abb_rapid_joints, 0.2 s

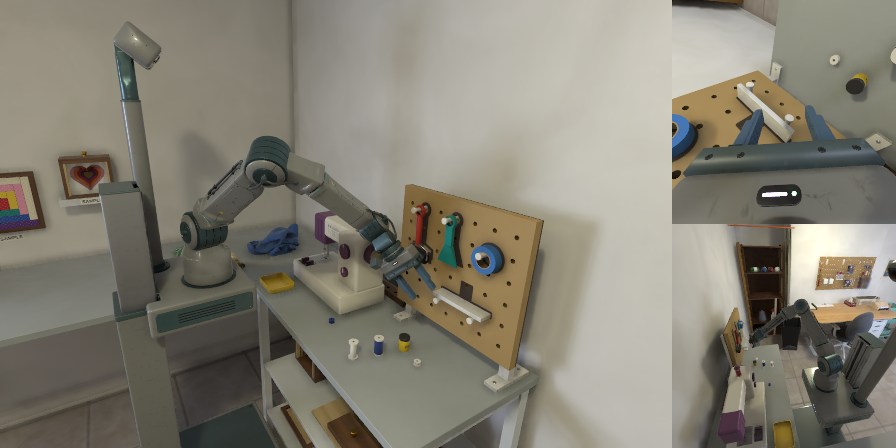R joints 76 49 52 104 -107 40 15, 536 -445 221, 38 -55 -74, -29 69 -66, 60. Torso joints 601. Base. Camera -166 -1123 722, 50 81 -31, 85 -52 1
MoveAbsJ [76.0,49.0,51.6,104.4,-106.8,40.1,15.4], vmax, fine, tool0;
g_MoveTo 59.8;
Set_torso [601.1];
Set_base [0.0,0.0,0.0];

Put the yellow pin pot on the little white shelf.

MoveAbsJ [78.1,50.6,55.0,109.2,-107.9,43.4,38.0], vmax, fine, tool0;
